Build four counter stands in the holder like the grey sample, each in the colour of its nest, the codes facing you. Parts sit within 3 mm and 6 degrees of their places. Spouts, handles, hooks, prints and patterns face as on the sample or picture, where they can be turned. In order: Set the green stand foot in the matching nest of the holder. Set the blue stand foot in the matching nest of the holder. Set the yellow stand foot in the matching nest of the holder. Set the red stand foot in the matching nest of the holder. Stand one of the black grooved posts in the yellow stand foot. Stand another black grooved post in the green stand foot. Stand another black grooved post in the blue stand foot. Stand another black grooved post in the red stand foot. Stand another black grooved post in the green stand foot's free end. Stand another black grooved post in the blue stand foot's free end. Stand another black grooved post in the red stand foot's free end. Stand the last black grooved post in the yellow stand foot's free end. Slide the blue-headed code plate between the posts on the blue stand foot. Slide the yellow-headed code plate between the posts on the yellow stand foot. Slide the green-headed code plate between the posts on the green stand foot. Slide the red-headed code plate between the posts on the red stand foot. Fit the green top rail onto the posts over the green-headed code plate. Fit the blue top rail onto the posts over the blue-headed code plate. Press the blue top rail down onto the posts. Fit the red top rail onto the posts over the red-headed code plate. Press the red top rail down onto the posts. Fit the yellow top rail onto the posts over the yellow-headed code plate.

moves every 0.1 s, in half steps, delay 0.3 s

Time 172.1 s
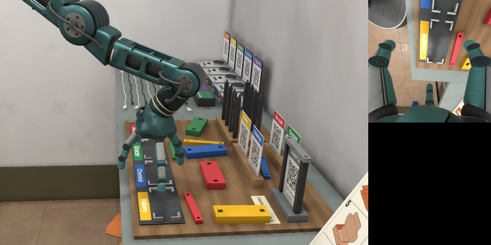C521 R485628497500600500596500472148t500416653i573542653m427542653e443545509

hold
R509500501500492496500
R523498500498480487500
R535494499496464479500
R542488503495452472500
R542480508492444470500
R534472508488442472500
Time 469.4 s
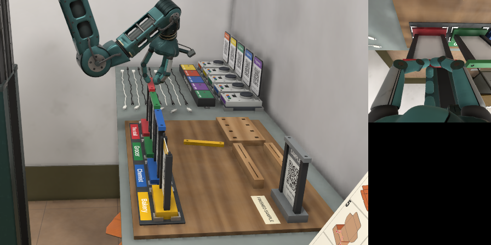C521 R478608620474597496466487407010t500491647i509505649m483510653e434585585

hold
R500500500
hold
hold
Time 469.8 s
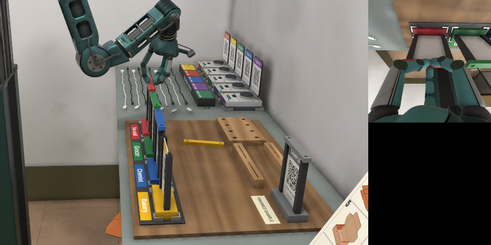C521 R478609620474597496466487407009t500491647i509505648m482510653e434585585

hold
hold
hold
hold
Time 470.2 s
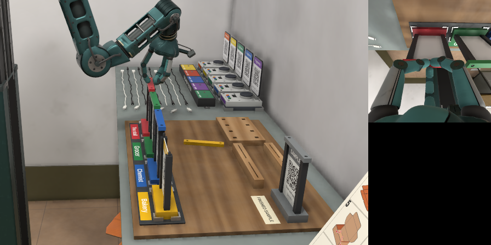C521 R478609620474596495466486407009t500491647i509505648m483510653e434585585

R500500500t500500501i494497497m516491492
R500498500t500494502i500500499m510494494
Rt500486504i509505502m500500498
Rt500482504i515509504m493504500
Rt500486503i516509504m492505500
R500498500499500497500
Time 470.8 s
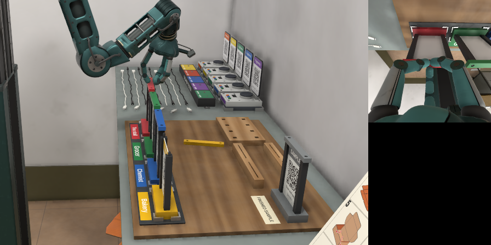C521 R478609620474597496466487407010t500490648i509505649m483510653e434585585

R498486499502500489500i504502501
R497474501504502481500t500497500i502501500m497501500
R494472499504502472500t500495500i504502500m496503500
R490476497504502470500t500495500
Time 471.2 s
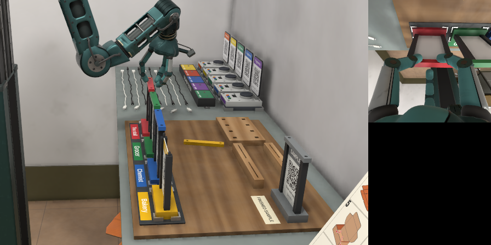C521 R478608620475597495466487407039t500473652i524514652m476514652e434585585

R490492497504502477500
R494506499504500486500
R498508499501500494500
R500504500
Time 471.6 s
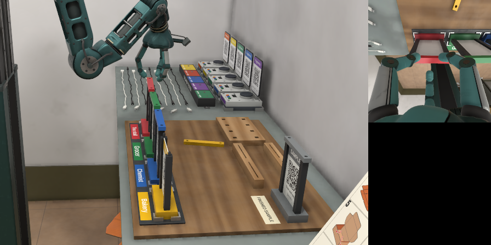C521 R477603620493600498463496407048t500468652i528516652m472516652e428586583

hold
hold
R500510500
R500522500
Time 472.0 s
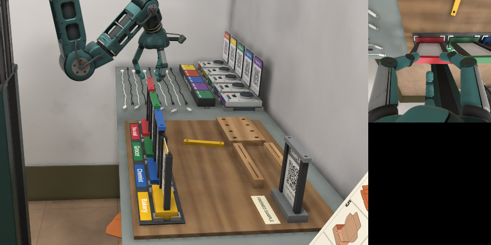C521 R477604620500600500462500407050t500466652i529517652m471517652e423587581

R499536497
R501550498
R500570500
R500582500
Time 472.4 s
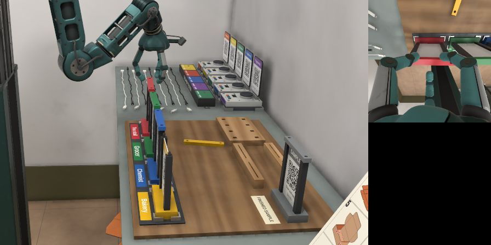C521 R477606620500600500462500407050t500466652i529517652m471517652e422587581

R498580499
R498570499
R500548500
R500528500
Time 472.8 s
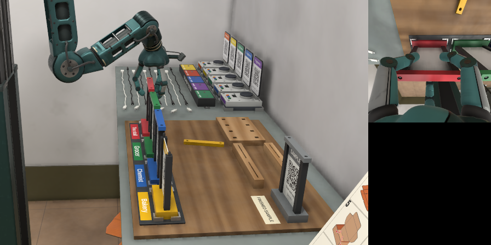C521 R477621620499600500462499407050t500466652i529517652m471517652e415588578

R500520500
R500518500
R498518499
R498518499
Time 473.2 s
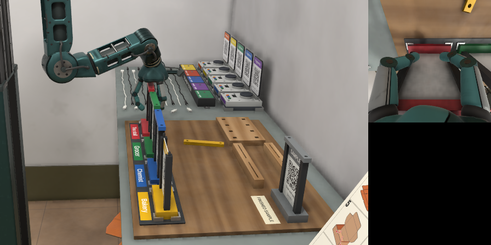C521 R477632619500600500462500407050t500466652i529517652m471517652e412588576

R498520499498500503500
R498526499
R498528499
R497530498496500502500
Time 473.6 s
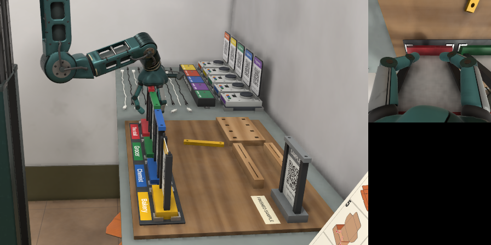C521 R477634620500600500462501407050t500466652i529517652m471517652e411587576

R497532498
hold
hold
R497524498
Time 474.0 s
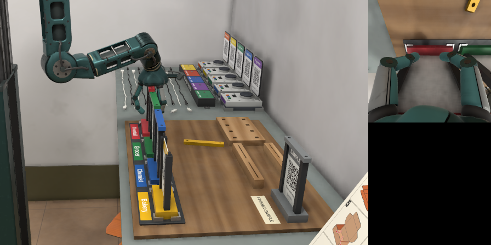C521 R477634620500600500462500407050t500466652i529517652m471517652e412587576

R498516499497500501500
R500504500498500499500
R500492500
R500472500
R500450500501500498500
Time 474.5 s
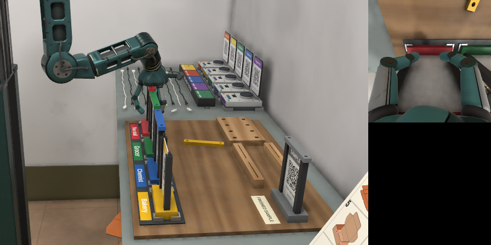C521 R477634620499600500462500407050t500466652i529517652m471517652e412588576

R498432499
R500420500
R502418501
R502420501t500503500i498499500m502499500
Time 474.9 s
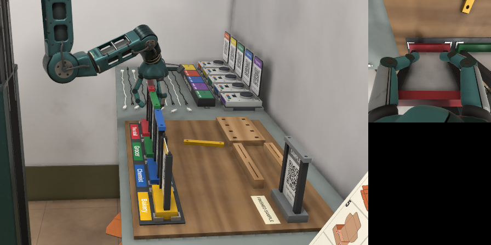C521 R477627620500600500462500407050t500466652i529517652m471517652e412588576

R505424499t500502499i497498499
R514434496t500506498i492495497m508496498
R536462489499496502500t500500501i499500500m500500501
R560490484499492502500t500504500i496498499m504498499
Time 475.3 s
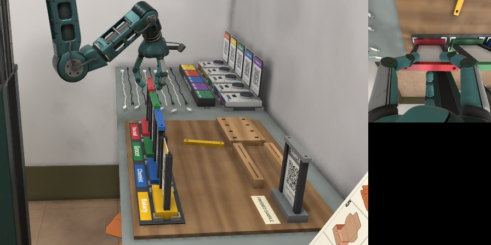C521 R477609620501600500462500407048t500468652i528516652m472516652e419587579

R581522475500488500500t500499501i502501502m498501501
R593544470500482500500
R594560469500480500500
R587568465500478500500
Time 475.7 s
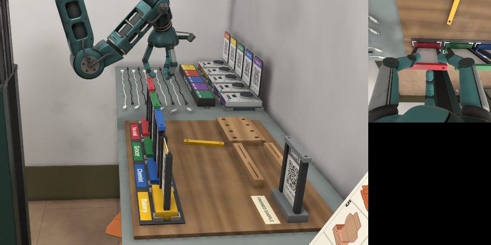C521 R486602617500600500466500406040t500471652i524514651m475514652e430586583

R577576461499478497500
R567582460499478497500
R554590457501482498500
R544592456500488500500
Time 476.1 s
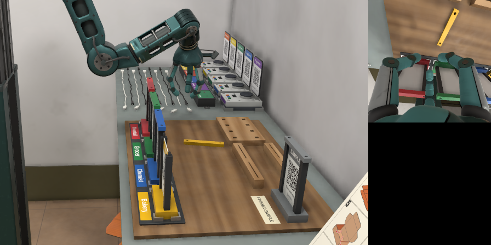C521 R506616609499600500481500402043t500470652i525515653m474515652e442583582

R533584463498494499500
R526570471499498497500
R514554483
R505538491
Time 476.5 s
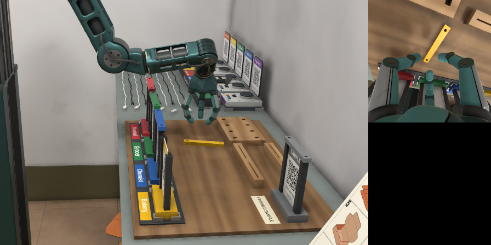C521 R518635600499600500493500400043t500470652i525515653m474515652e450579579

R502518497
hold
R500500500
hold
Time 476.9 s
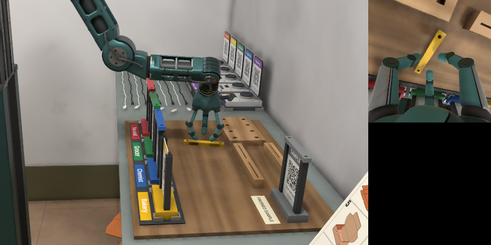C521 R520646597500600500493500400043t500470652i525515653m474515652e454577578

R499502502
R499510502
R499520502
R500522500
R500520500t500502500i497498500m502499500
